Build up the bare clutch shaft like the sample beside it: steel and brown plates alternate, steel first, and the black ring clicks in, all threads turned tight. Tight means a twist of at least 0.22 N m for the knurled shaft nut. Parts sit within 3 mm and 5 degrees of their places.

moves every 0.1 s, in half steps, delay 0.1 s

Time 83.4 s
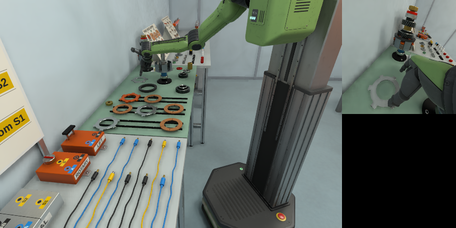C531 R447612580468594510519496598059t515497624i515597625m506544574r490540566e530557536

hold
hold
R492506499500494500500
R484516501498488502500
R474530500496482502500
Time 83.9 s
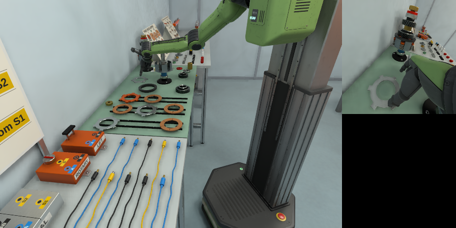C531 R446612581468594510518496598059t515497624i515597625m506544574r490540566e530557536

R470540500496478500500
R474540498496478500500
R482534499498484502500
R490524501498490502500
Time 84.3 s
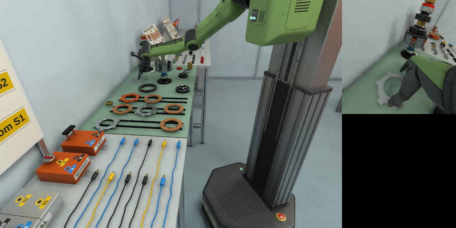C531 R441620580467594502504499600059t515497624i515597625m506544574r490540566e525556532

R496518500498494502500
R498510500
hold
hold
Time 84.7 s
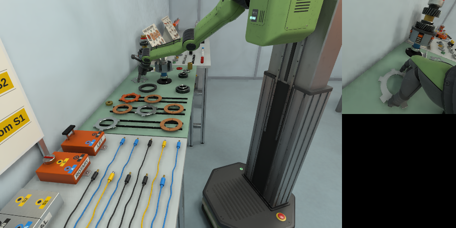C531 R439624580465594499498500600059t515496624i515597625m506544574r490540566e523556530

Rt500504500i500496500
Rt500512500i500488500
Ri500488500
Rt499508500i499494500
Rt500515501i501484501m500500498r500500499
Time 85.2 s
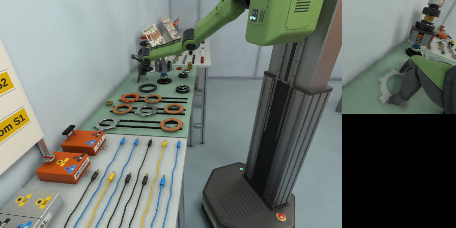C531 R439624580465594499498500600052t516501624i515593625m506544574r490540566e523556530

Rt501532498i502467498m500500497r500500497
Rt502546493i503454492
Rm500500497r500500497
Rm500500497r500500497
Rm500500497
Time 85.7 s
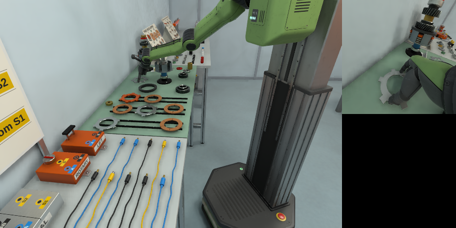C531 R439623580465594499498500600052t516501625i515592625m506544572r490540563e523556530

Rm500500497r500500497
R500498500
R500484498500504498500m500500497r500501497
R498462494502506498500
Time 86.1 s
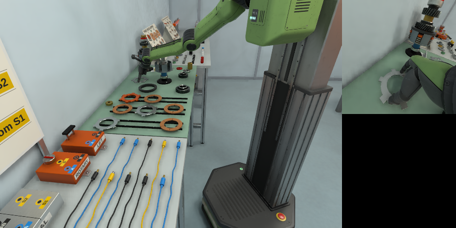C531 R440623580465594500498500600052t516501625i513592625m506544568r490540560e523556531

R493434480506502494500i506455493m500500497r500501498
R493418459509494491500
R494412439511488489500m500501498r500501499
R499414428511482489500
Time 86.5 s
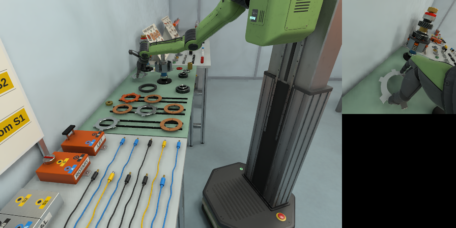C531 R439612577469595504499496600052t516502625i513592625m506544564r490541557e526556533

R503418418509480489500
R508422414507480490500m500500499r500501499
R512426411505480492500
R514430409502482494500
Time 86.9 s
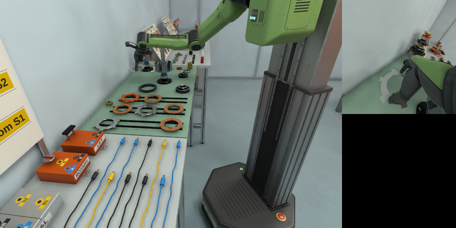C531 R440597563475597507488490599052t516502625i513592625m506545563r490542557e530557536

R514432405500482498500
R516434405498482500500
R516432405496484504500
R514432407493484508500
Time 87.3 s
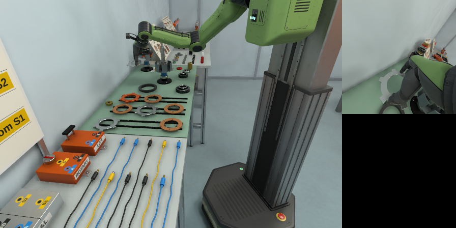C531 R444582543477597505474488596052t516502625i513592625m506545563r490543556e531559534

R510432408491486511500
R506432408487488515500
R502430410485490519500
R499432416483490519500
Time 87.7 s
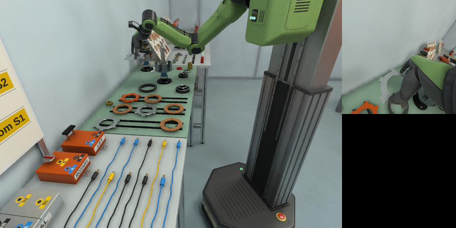C531 R446568524469595497466491593052t516502625i513592625m506545563r490543556e528561530

R500444434485492517500
R499458452489496513500
R500476474493498508500
hold
